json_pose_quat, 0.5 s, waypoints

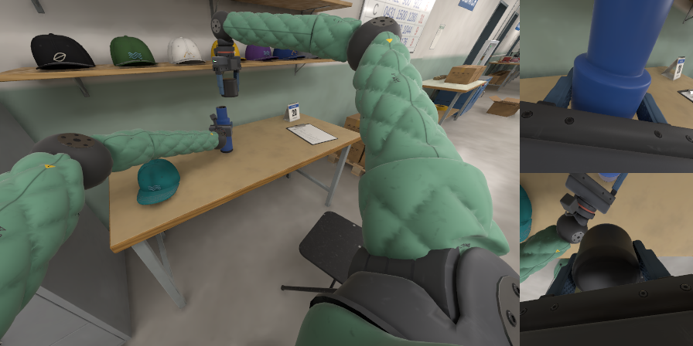R 875 -425 358, 0 0 -100, 21 -98 0, 72. L 1023 -446 158, 82 -57 0, -57 -82 0, 72. Camera 136 -58 508, 66 -47 -59, -58 -81 0
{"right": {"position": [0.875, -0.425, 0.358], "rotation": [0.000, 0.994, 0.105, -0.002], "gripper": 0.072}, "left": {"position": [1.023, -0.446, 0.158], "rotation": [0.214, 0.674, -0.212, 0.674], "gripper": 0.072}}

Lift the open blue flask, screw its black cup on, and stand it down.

{"right": {"position": [0.875, -0.426, 0.358], "rotation": [-0.001, 0.994, 0.106, 0.004], "gripper": 0.063}, "left": {"position": [0.998, -0.444, 0.186], "rotation": [0.226, 0.670, -0.225, 0.670], "gripper": 0.062}}
